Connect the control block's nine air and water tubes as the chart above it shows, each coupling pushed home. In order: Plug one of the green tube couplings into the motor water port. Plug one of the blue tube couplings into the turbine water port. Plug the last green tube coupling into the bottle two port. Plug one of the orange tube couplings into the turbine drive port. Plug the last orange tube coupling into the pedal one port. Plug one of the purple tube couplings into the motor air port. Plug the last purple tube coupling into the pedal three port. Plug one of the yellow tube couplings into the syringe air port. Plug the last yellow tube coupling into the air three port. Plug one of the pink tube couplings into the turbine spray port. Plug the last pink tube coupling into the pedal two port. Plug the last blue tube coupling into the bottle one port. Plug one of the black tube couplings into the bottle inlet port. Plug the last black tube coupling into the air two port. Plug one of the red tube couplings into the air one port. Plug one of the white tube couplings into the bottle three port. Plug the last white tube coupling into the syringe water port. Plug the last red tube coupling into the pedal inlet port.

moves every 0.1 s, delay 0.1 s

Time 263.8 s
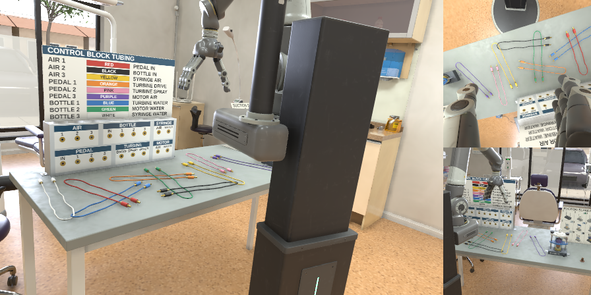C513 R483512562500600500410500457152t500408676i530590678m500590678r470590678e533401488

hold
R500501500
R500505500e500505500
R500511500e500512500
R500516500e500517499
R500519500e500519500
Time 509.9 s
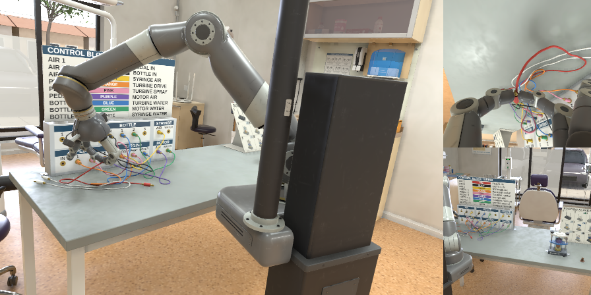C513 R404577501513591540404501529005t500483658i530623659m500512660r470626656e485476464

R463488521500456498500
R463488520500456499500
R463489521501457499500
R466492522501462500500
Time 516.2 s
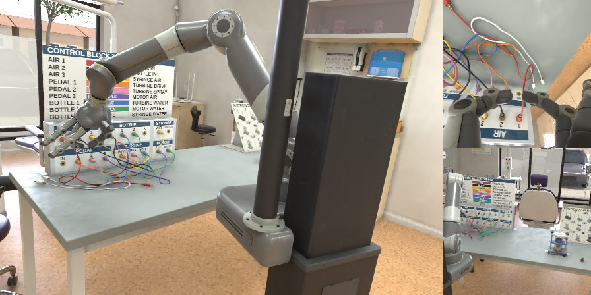C513 R392574515465591521441496420016t500479658i530624657m500519660r470625657e506467484

R540521507492488505500e532492517
R539522507492488505500e529497520
R540523508492488504500e530502526
R539523508492488504500e529506530
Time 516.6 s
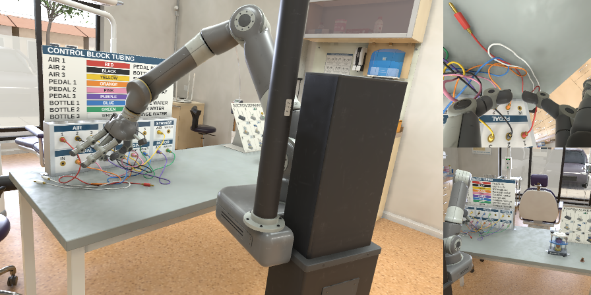C513 R410584518456590504457483411016t500479658i530625657m500519660r470625657e519465492

R536524507492489504500e527510534
R529525506493490503500e524515536
R518526504495494502500e514518531
R508525502497497501500e505516523
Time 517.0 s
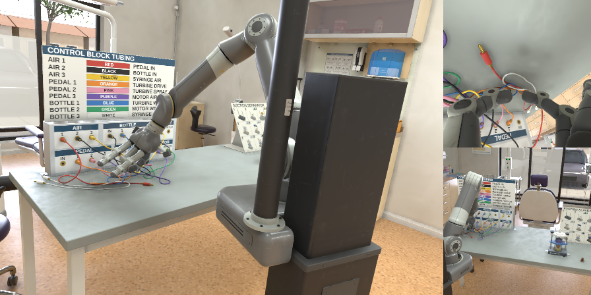C513 R424594520452587489472473408016t500479658i530625657m500519660r470625657e528470506

R503521500e499512516
R504515500e498507509
R507509497
R511504494
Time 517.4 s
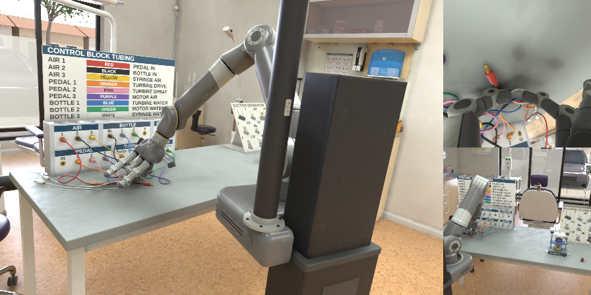C513 R426603520452587486474471408016t500479658i530625657m500519660r470625657e528474511

R515501492
R518500490
R517500488
R516501486
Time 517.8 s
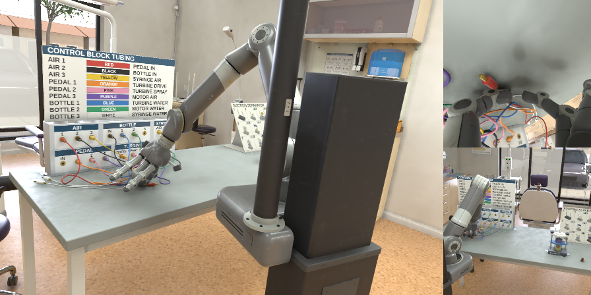C513 R434603516452587487473471408016t500480658i530625657m500519660r470625657e533471509

R515500485
R516500485
R515500484t500499499
R514500486
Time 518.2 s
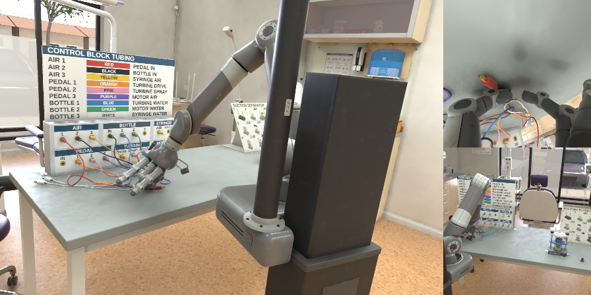C513 R440603510452587487473471408016t500480658i530625657m500519660r470625657e538469506

R511498489
R507493492
R502486497
R499479501
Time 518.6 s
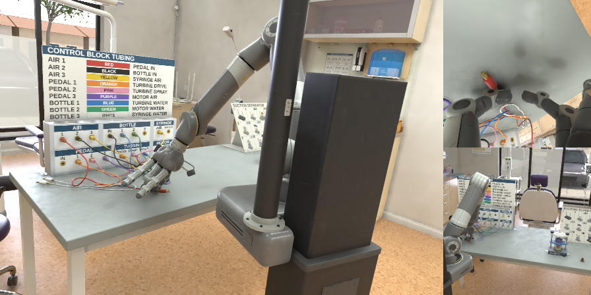C513 R444601505452587487473471408017t500479657i530625657m500519660r470625657e542466503

R499474502t500501501
R500475501
R500481500e505492484
R499489500e502495490
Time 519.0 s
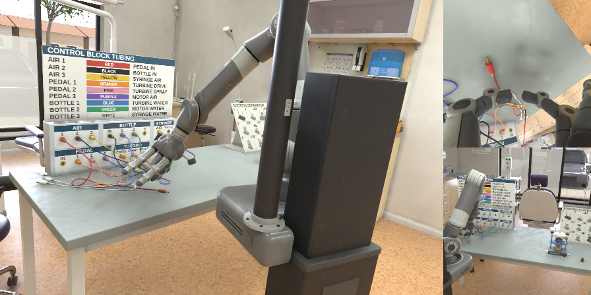C513 R444590506452587487473471408016t500479658i530625657m500519660r470625657e545461495

R499495500e501498497
Re501500500
hold
hold
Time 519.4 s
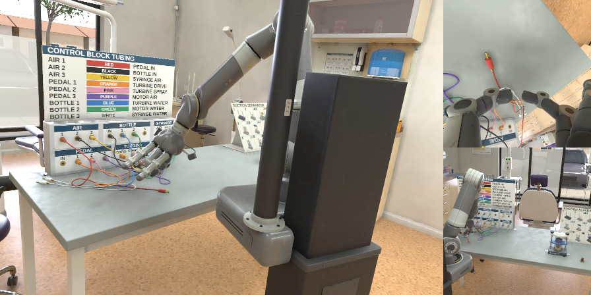C513 R444588506452587486473471408016t500480658i530625657m500519660r470625657e546460494

R493497501501503500500t500495500m500504500
R484493502502506500500
R476491502503508499500m500504500
R471489503504509498500e475494482
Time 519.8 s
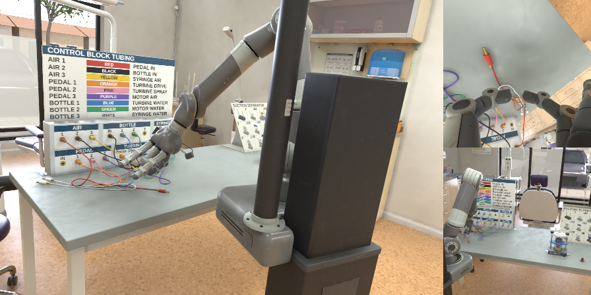C513 R439586506452587491468473409022t500476658i530625657m500522660r470625657e540459489

R469488503504510498500e476496484
R467490502504509498500e475499488
R465492500503508499500e474502492
R463494499503508499500e472504494
